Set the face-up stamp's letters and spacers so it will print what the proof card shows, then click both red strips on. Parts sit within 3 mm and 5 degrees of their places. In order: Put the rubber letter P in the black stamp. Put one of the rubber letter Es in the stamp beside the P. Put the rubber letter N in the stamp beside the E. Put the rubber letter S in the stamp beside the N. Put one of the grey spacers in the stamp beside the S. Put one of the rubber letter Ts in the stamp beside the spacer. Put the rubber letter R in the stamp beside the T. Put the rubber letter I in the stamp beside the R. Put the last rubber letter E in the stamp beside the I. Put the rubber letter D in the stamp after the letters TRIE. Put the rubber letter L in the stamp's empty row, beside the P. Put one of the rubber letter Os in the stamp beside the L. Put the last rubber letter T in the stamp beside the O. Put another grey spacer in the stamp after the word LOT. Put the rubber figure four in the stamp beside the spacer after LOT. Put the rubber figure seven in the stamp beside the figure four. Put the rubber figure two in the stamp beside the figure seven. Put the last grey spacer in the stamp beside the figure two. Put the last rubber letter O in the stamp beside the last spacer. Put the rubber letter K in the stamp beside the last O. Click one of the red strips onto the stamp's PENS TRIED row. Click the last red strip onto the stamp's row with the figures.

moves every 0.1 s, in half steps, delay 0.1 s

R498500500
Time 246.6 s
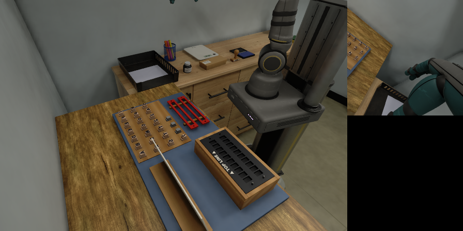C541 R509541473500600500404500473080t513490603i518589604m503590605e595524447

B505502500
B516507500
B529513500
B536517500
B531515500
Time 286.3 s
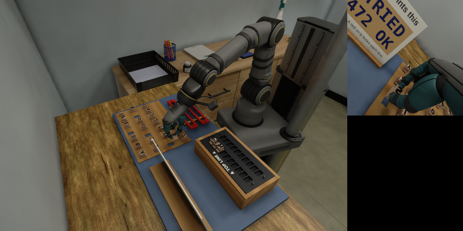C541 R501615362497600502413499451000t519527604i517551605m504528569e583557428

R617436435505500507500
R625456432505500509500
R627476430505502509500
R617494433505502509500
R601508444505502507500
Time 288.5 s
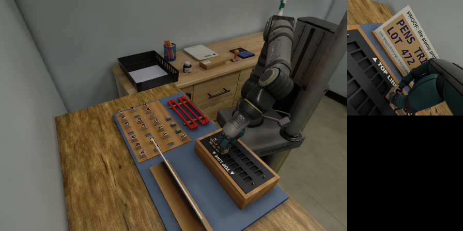C541 R535611343484598507417490444000t519527604i517551605m504528569e590557430

hold
R498502500495500493500
R496504503490500485500
R493506505486500478500
R489510508486500476500
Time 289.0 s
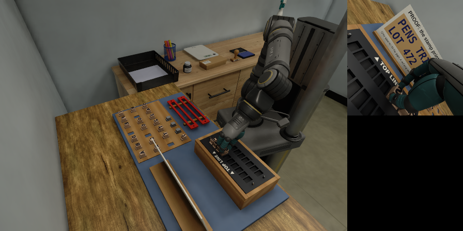C541 R535612343487599504417492444000t519527604i517551605m504528569e590557430

R491508505489500481500
hold
hold
hold
hold
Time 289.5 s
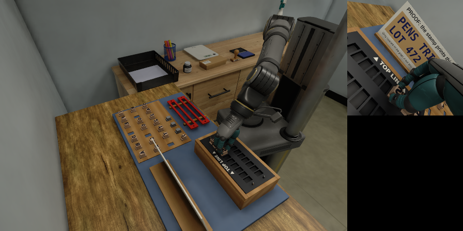C541 R535614343497600499417497445000t519527604i517551605m504528569e590557431

hold
hold
Rt502491500i500508500
Rt503486499i500513499
Rt504484498
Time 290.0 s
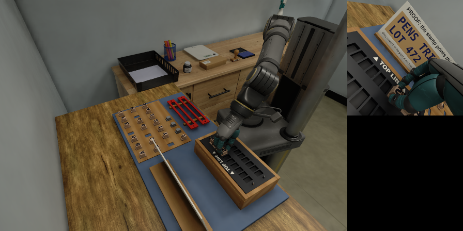C541 R535614343497600499417497445008t520521604i517556605m504528569e590557431

Rt500494500i500506500
Rt497503501i500498501
Rt496507501i500495501
Rt497506501
hold
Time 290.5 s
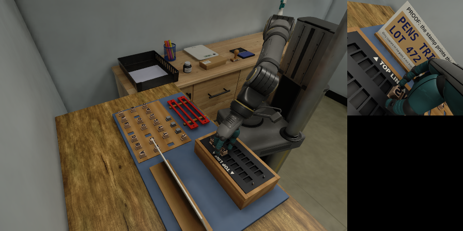C541 R535614343497600499417497445012t519519604i517559606m504528569e590557431

hold
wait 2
R497484505
R491470509
R471464533
R446470559500502498500
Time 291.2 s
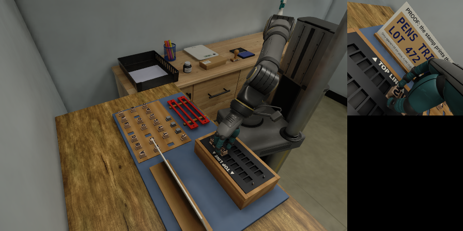C541 R534612344497600499417497445010t518520605i517558606m504528569e591557432

R424482583500504498500
R412496597500506498500
R408512601
R409530603502506498500
R408542601
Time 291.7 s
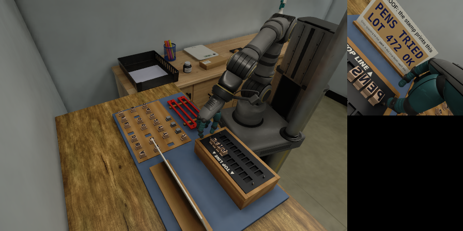C541 R520610360498600499415498447010t518520605i517558606m504528569e593557435

R412550597502506498500
R419552590
R431550578502506500500
R450548556502506500500
R467542535
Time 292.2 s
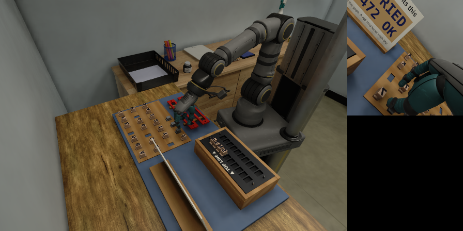C541 R504619377500600500414500450010t518520605i517558606m504528569e589557435

R483532519500504500500
R491524507
R496512503
hold
hold
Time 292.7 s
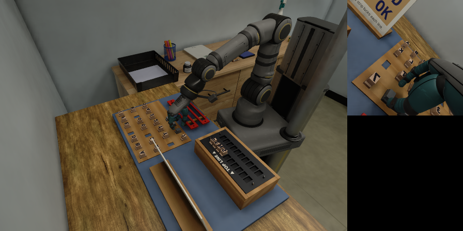C541 R501625380500600500413500451010t518520605i517558606m504528569e588557434

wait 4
R500500500
hold
hold
hold
R500514502
R500526502500498498500
R500526502
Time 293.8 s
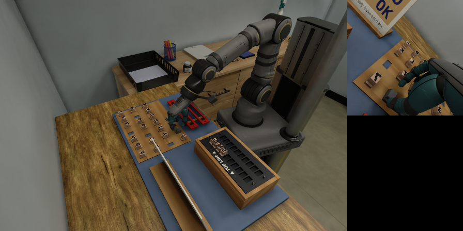C541 R502626380500600500413500451010t518520605i517558606m504528569e588557434

hold
hold
R498502502
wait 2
Rt500507500i500494500
Ri500493500
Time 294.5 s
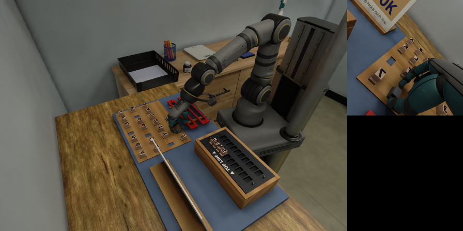C541 R502628380500600500413500451010t518520605i517558606m504528569e587557433

hold
hold
Ri500498499
Rt499503499i501497499
Rt499504499i501496499
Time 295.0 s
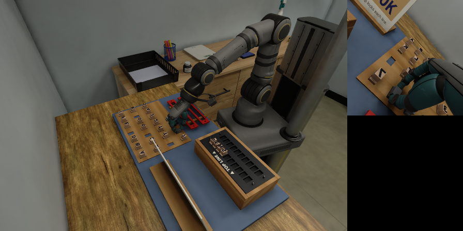C541 R502628380500600500413500451002t518526605i517552605m504528569e587557433

Rt499505498i501495499
hold
Rt500505498i499494498
hold
hold
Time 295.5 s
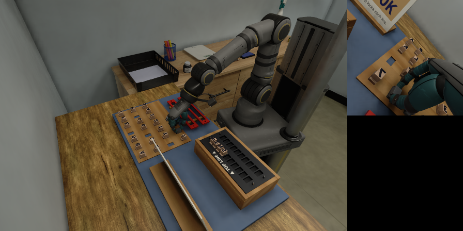C541 R502628380500600500413500451001t517526604i519551605m504528569e587557433

R500482500
R502462498
R512436486502500502500
R526418470503500506500
R548416444505500507500
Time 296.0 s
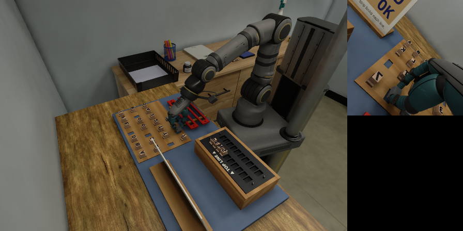C541 R502623379500600500413500451001t517526604i518551605m504528569e589557435

R567422423505500507500
R579430409505500507500
R584436402503500508500
R588450399503500508500
R591466395503500506500
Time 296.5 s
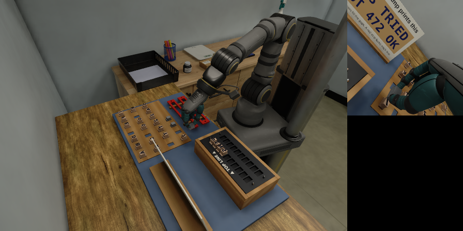C541 R515608364495600504413497451001t517526604i518551605m504528569e593557435

R593482392505500505500
R593494392505500505500
R584504402505500507500
R572512418503498508500
R548522446503498508500
